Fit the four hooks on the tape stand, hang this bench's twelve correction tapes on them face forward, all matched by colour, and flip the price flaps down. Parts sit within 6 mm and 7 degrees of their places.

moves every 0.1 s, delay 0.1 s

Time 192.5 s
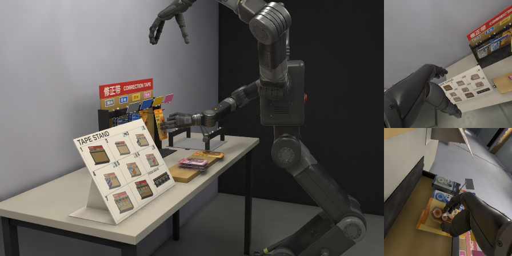C511 R465595740410519539458478412030t514523624i524568626m507568625r490542556l478542551e569567798 L482494613500600500596500474096t515512623i521394624m504394625r487393622l472396602e559482563

R493501504502500504500
R498500502
hold
R500499501
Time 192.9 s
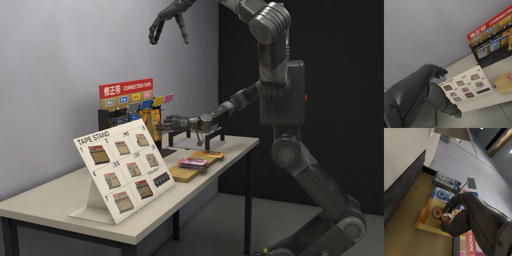C511 R462596742409514539459478412030t514523624i524568626m507568625r490542556l478542551e569569797 L482494613500600500596500474096t515512623i521394624m504394625r487393622l472396602e559482563

Rt504525493r500501500
hold
hold
hold
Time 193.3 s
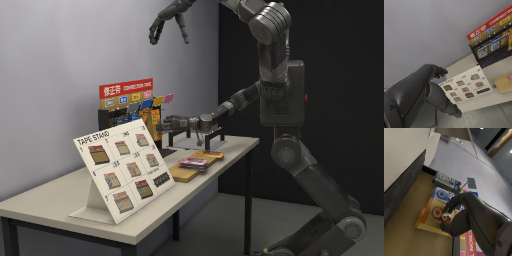C511 R462596742409514539459478412030t515523624i524568626m507568625r490543556l478542551e569569797 L482494613500600500596500474096t515512623i521394624m504394625r487393622l472396602e559482563

R495500503498500501500
R489501506497500502500
R488503507499500502500
R489503506501500503500
